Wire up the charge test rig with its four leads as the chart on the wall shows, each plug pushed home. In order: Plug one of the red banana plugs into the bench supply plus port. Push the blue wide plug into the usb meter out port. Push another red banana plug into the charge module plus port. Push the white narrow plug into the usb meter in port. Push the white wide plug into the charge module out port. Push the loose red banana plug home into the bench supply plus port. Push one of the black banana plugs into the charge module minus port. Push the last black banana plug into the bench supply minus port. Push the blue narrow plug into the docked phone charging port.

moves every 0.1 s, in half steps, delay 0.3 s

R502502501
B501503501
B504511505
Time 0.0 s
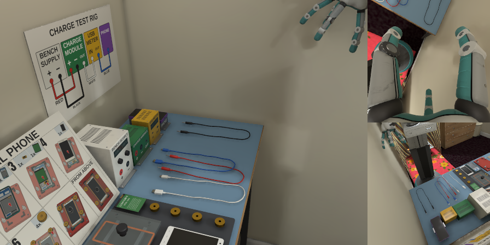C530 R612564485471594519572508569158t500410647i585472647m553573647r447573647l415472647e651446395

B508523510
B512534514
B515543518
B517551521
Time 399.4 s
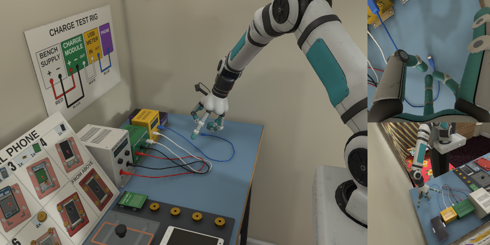C530 R517654504466594506592535484021t500481630i610464631m511515630r490514630l389464631e571533420

R497520500499522502500
R497524500499524502500
R498526499500520500500
R498522499500514500500
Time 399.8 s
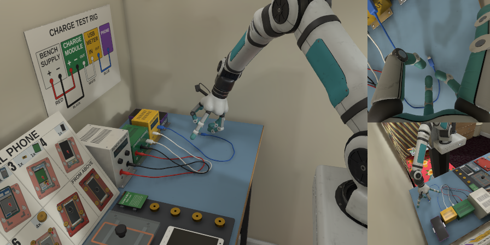C530 R517655504466594507592534480028t500478633i612463629m513518632r487518632l388464630e570533420

R500518497
R502512497502502501500
R504508498
hold
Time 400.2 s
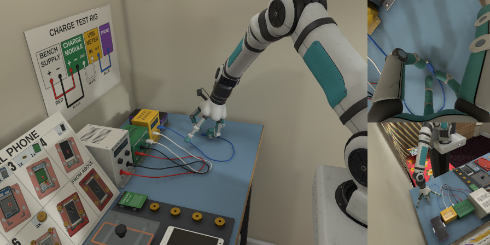C530 R516660505467594511588534466028t500478633i612463629m513518632r487518632l388464630e569535421

R502502497
hold
R502502497500500500500
hold
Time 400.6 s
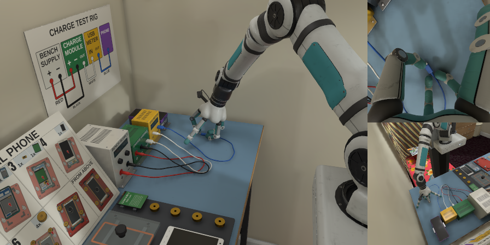C530 R516662505467594512587535466028t500478633i612463629m513517632r487518632l388464630e569536422

Rm501501501
Rr500500501
R502504497
hold
R502506497
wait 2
Rt500502500m499499500r501498500
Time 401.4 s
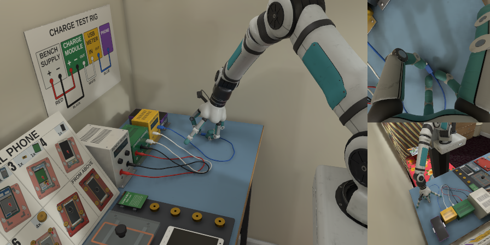C530 R516662505468594512587534466028t500478633i612463629m513517632r487517633l388464630e568536422

R502508497t500505500m497496500r503496500
Rt500505500
Rt500505500r503496500
Rt500505500m497497500r503496500
Rt500505500m497497500r503496500
Rt500505500m497497500r504496500
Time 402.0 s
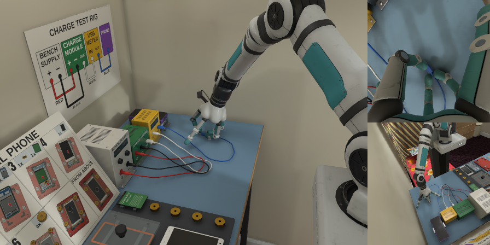C530 R516662505468594512587534466020t500482633i612463629m511514632r489514633l388464630e568536422

Rt500505500m500501500r501501500
Rt500505500
Rt500505500
Rt500505500
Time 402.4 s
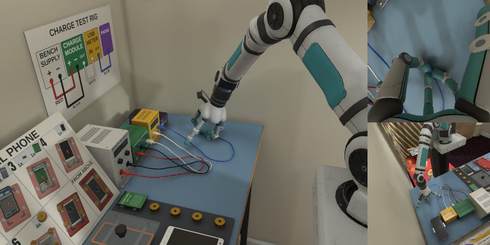C530 R516663505468594512587534466011t500488633i612463629m510511633r491510634l388464630e568536422

Rt500501498i500500501m498499499r503498498
Rt500503496i497501503m496496497r505495496l502500502
Rt500506493i494502505m494493494r506492493l505501504
Ri494502505l508502506
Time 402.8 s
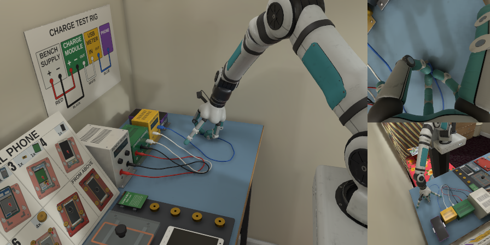C530 R516663505468594513587534466009t500494632i612463629m510513632r491512633l388464630e568536422

Rt500504497i494502505m494494495r506495495l506502505
R502506497i494502505l506502505
Ri494502505l506502504
Ri494502504l506502504
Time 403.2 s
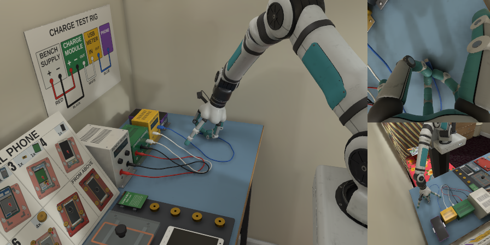C530 R516663505468594513587534466003t500497628i607465634m509510631r492507631l394465635e568536422

Ri494502504
Ri494502504l505502503
Ri493502504l505502503
hold
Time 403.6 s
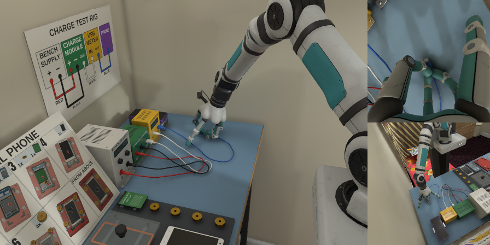C530 R516663505468594513587534466003t500497628i600467639m509510631r492507631l401468640e568536422

Ri496502502l504501502
Ri496502502
hold
Ri497501501l503501501
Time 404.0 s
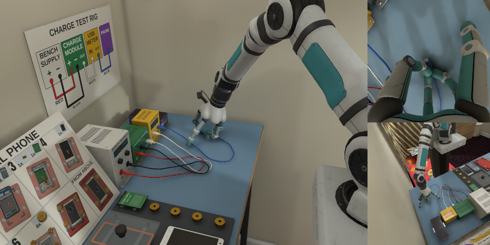C530 R516663505468594513587534466003t500497628i593470643m509510631r492507631l407470643e568536422

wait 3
R502504497
R502502497
R502498497l501500500
R502494497
R502488497
R504482495t500504497
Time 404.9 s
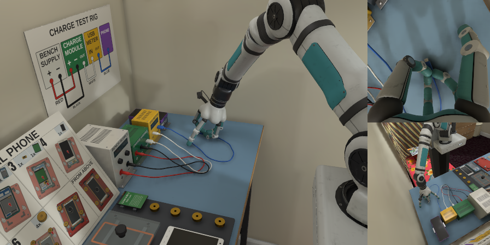C530 R516663505468594513587534466003t500497628i589471645m509510631r492507631l410471645e568536422

R504476495
R504470498
R504468498
R502470497
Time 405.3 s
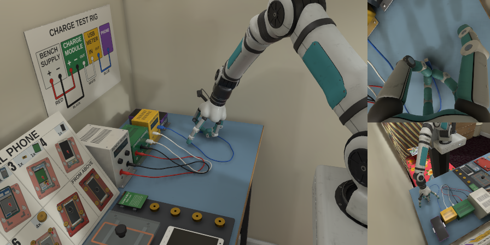C530 R516661505468594513587535466003t500497628i589471645m509510632r492507631l411471645e569535421

R502480497
hold
hold
hold
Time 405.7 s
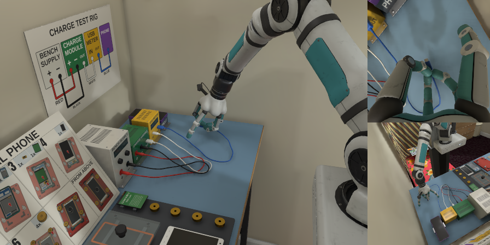C530 R516654505468594513587535466003t500497628i589471645m509510632r492507631l411471645e570531418

hold
Ri497501501l503501501
Ri491503504r504497497l509503504
hold
Ri491503503l509503503
Ri491503503l509503503
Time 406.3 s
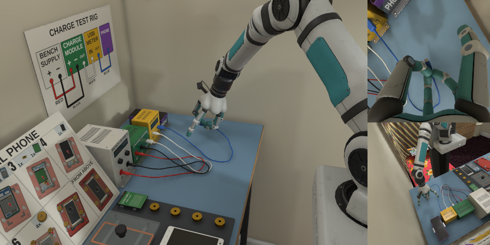C530 R516653505468594512587535466003t500497628i588472645m509510632r492507631l413471645e570531418

Ri491503503l509503503
Ri491503502l509503502
Ri491503502l509503502
Ri491503502l509503502
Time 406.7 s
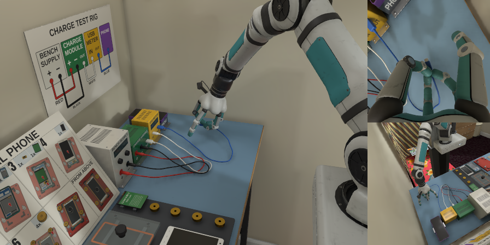C530 R516653505468594512587535466002t500497628i577475650m509510632r492507631l424475649e570531418

Ri491503501l509503501
Ri491503501l509503501
Ri491503501l509503501
Ri491503500l509503500
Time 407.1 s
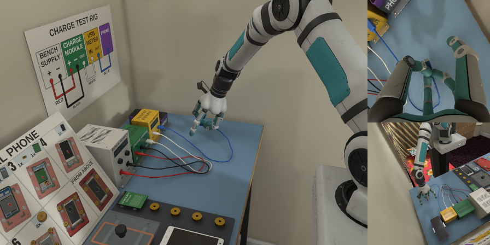C530 R516653505468594512587535466002t500497628i566479652m509510632r492507631l434478652e570531418

Ri500500499l500500499
Ri491503500l509503500
Ri491503500l509503500
hold
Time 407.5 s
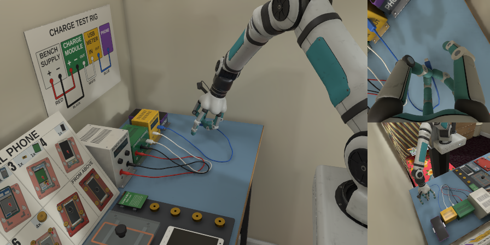C530 R516653505468594512587535466001t500499627i556482653m509510632r491507631l445482653e570531418

Rt500504497i491503499l509503499
Ri491503499l509503499
Ri491503499r504498498l509503499
Ri491503498l509503498
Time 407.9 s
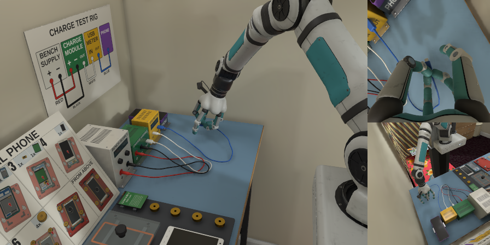C530 R516653505468594512587535466002t500498628i548485653m509510632r491507631l453484652e570531418

Ri491503498l509503498
Ri492503498l508503498
Ri493502499l507503499
Ri494502499l506502499
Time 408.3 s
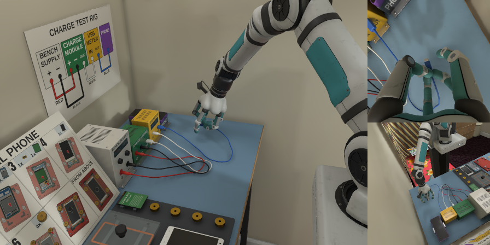C530 R516653505468594512587535466001t500499627i537488651m509509632r491507631l463488651e570531418

Ri494502499l506502499
Ri494502499l506502499
Ri494502499l506502499
Ri494502499l506502499
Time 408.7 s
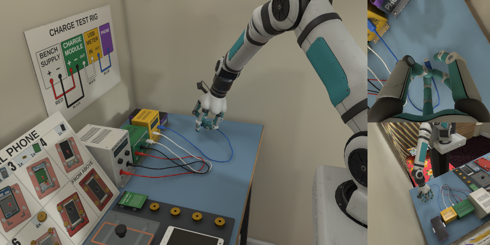C530 R516653505468594512587535466001t500499627i529491649m509509632r491507631l472491649e570531418

Ri494502498l506502498
Ri495502498l505502498
Ri496501499
hold
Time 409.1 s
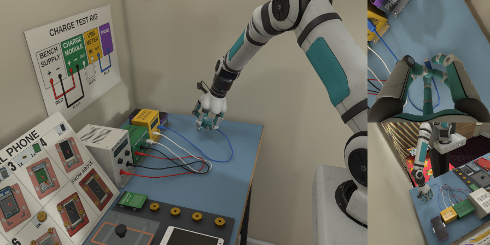C530 R516653505468594512587535466001t500499627i522493648m509509632r491507631l478493648e570531418

Rl501500500
hold
hold
R488500503502496501500
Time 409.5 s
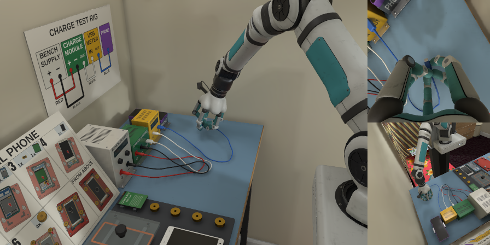C530 R516653505468594512587535466001t500499627i518494647m509509632r491507631l482494646e570531418

R472500514502494504500
R454500525502490511500
R442498534501486516500
R433498537501482518500
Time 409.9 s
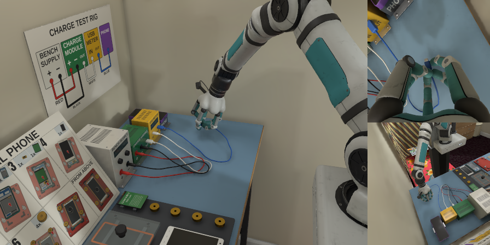C530 R514653506467594512588535468001t500499627i518494647m509509632r491507631l483494647e569531419

R430500538503480520500
R437502531504482518500
R446504522505486514500
R460506513506492509500
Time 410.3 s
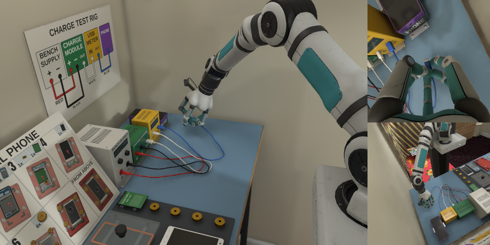C530 R500653514455589509586545478001t500499627i518494647m509509632r491507631l483494647e566541424

R474508505504496505500
R487502500503498502500
hold
hold
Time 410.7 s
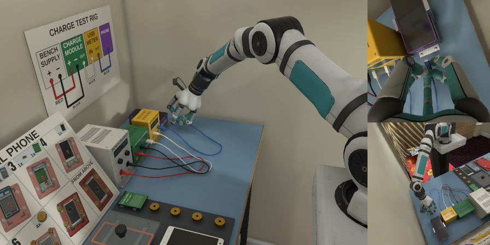C530 R488654520448585507584553487001t500499627i518494647m509509632r491507631l483494647e562552428

hold
hold
R504500495
R502500497
hold
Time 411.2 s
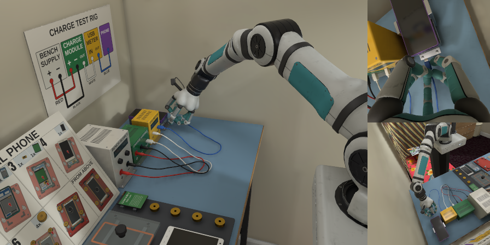C530 R487654520447585507584553488001t500499627i518494647m509509632r491507631l483494647e561554429

R504500495
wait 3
R498498496500498500500
R495496496500496497500
R492496497
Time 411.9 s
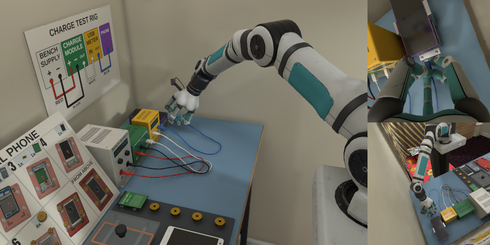C530 R487654520447585507584553488001t500499627i518494647m509509632r491507631l483494647e561554429

R492498497
hold
hold
hold
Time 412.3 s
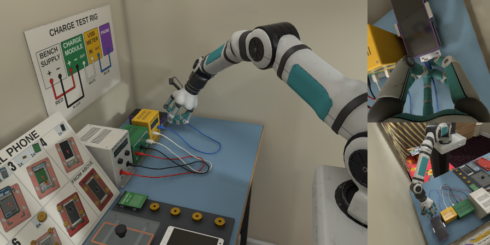C530 R485654521449586506585552489001t500499627i518494647m509509632r491507631l483494647e560556429

hold
R502498494500502503500
R501496496
R501496496
R499498494
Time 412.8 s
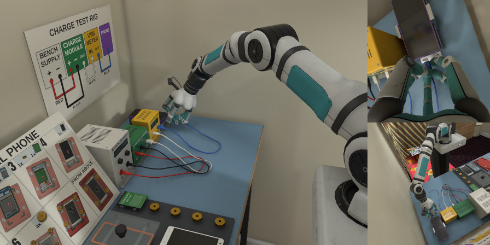C530 R485654521449586506585552489001t500499627i518494647m509509632r491507631l483494647e560557429

R499500494
R499500494
R499500494
R499498494
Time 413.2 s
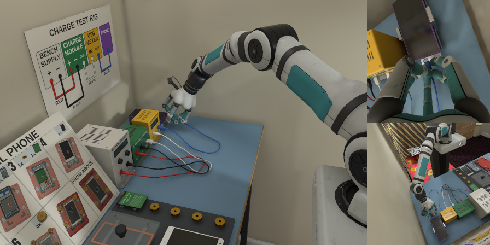C530 R484654522448585507584553488001t500499627i518494647m509509632r491507631l483494647e560557429

Rm495495495
Rr503498498
hold
hold
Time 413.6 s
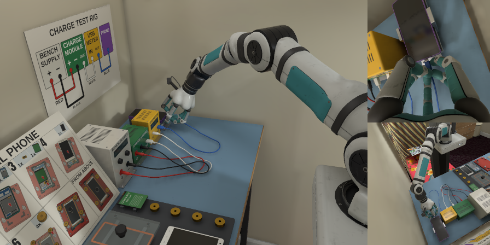C530 R483654522448585507584553488001t500499627i518494647m508510632r491507631l483494647e560557429

R499498494502502501500
R498498496502504501500
hold
R501500496499502502500m496496496
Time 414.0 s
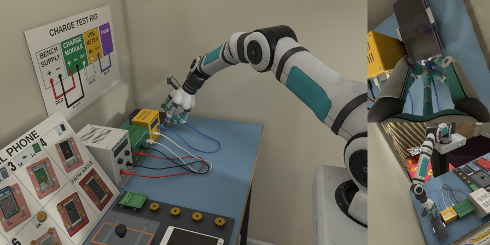C530 R483654522448585507584552488001t500499627i518494647m508510632r491507631l483494647e560557429

hold
hold
hold
R499498494502504501500
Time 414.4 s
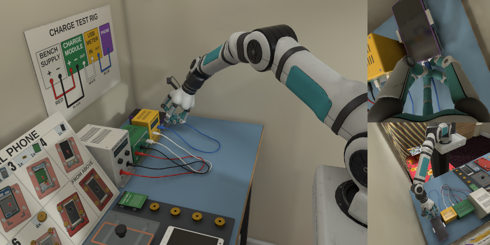C530 R483654522448585508584553486001t500499627i517494647m508510632r490507632l483494647e559557429

R496496495502510501500
R495496496500512500500
R494498498500512500500m497495496
R494500498500512500500
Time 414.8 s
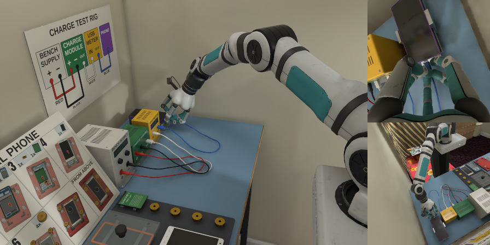C530 R483654522448585509583553485001t500499627i517494647m508510632r490507632l483494647e559557429

R492498497502512501500
hold
hold
hold
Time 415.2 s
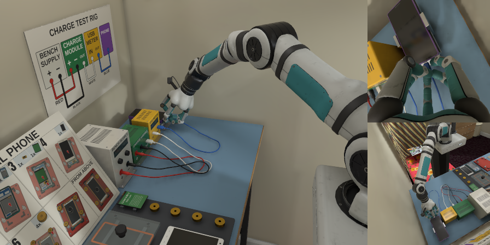C530 R482654523449585514582552477002t500500627i517494647m508510632r490508632l483494647e558555428

R496498499500504500500
R493498500500508500500
hold
R495496496500502503500i501499500
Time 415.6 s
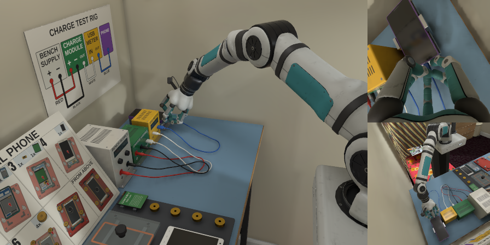C530 R482654523450585516581553475002t500500627i517495647m508510632r490509632l483494647e558554427

R497498498i502498500
Rl500499500
Ri502498500
R504502495i502498501l500498500
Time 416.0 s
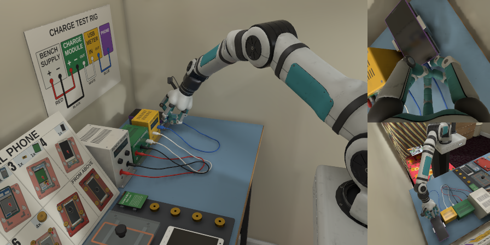C530 R481654523450585517580552471002t500500626i517495647m509510632r490509632l483495647e558554427

R509504492
R509504492i499501501l499500500
Rl500501500
R506502492500500500500
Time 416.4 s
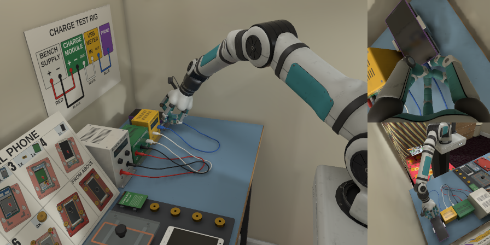C530 R482654523450585517580553471001t500500626i518494646m509509632r490509632l483494646e558554427

hold
R505500494t500501500i506498500m506508503r508494500l494498500
Rt500501500m505508499r497509507
Rt500500499m508514508r496510508
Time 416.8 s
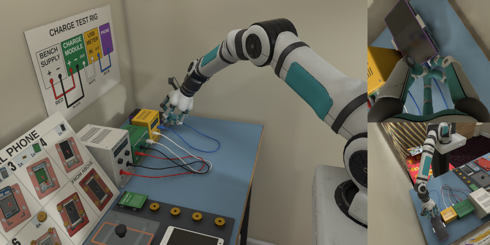C530 R482654523450585517580553471001t500499627i517495647m509509632r491508632l483494646e558553427

Rt500501499m506511508r494514509
Rm502504506r495511507
Rm500500504r496507505
Rm499499503r497504504
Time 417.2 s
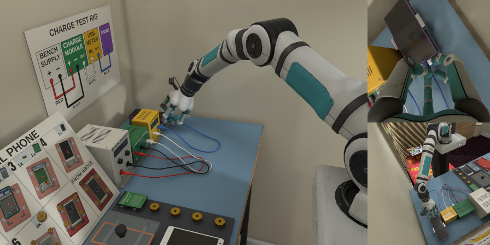C530 R482654523450585517580553471009t500500627i522493647m513516633r490512637l478493646e558553427

Rm500501504
Rm501502504
hold
hold
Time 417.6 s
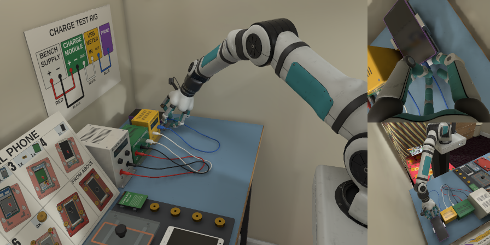C530 R482654523450585517580553471021t500500627i523493647m516522641r484523645l477492647e558553427

R509488492m500500501
R518474489
R530462487m500499501
R538458483
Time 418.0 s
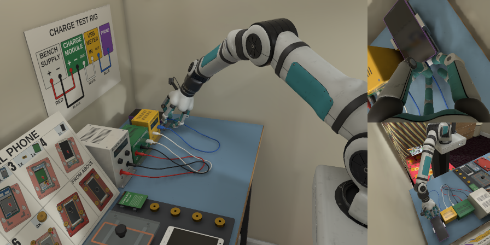C530 R482654523450585517580553471023t500499627i523493647m517524645r483524646l477492647e558553427

R541454471502500501500
R542454457502500504500
R533460435m499500500
R525468419499498504500
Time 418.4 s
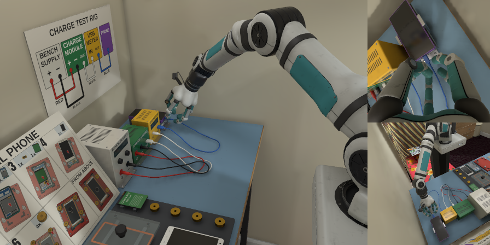C530 R487647521450585518580553471023t500500627i523493647m517523646r483524646l477492647e561545424

R513476412501498506500
R506484418
R502490437500500503500
R501494458
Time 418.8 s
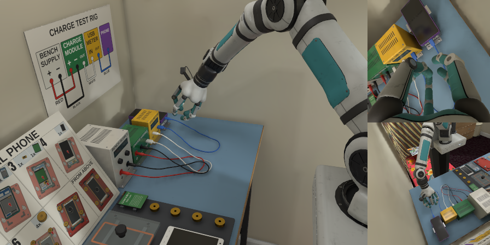C530 R494639508448583519578556472023t500500627i523493647m517523646r483524646l477492647e567529415

R501500478
R502502491
hold
hold
